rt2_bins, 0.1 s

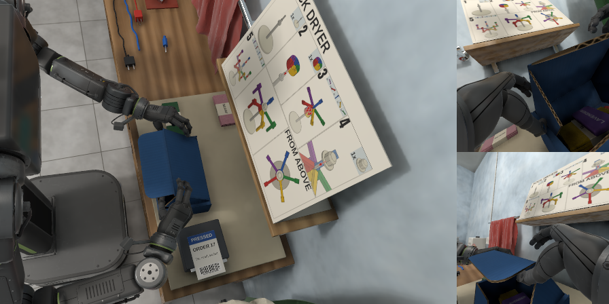R 378 -142 200, 7 90 -44, 70 27 66, 54, tips 12 6 105, 20 72 105, 5 72 105, -8 34 56, -18 33 50. L 428 44 125, 54 -53 -66, -73 11 -68, 52, tips 12 -8 102, 20 -73 105, 5 -73 105, -8 -34 55, -18 -33 50. Base. Camera 306 -408 1056, 25 37 -90, 96 -20 18

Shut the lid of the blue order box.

0 128 118 127 120 133 118 86 128 128 128 128 128 128 128 128 128 128 128 128 128 128 128 128 128 128 128 128 128 49 129 129 129 128 128 128 128 128 128 128 128 128 128 128 128 128 128 128
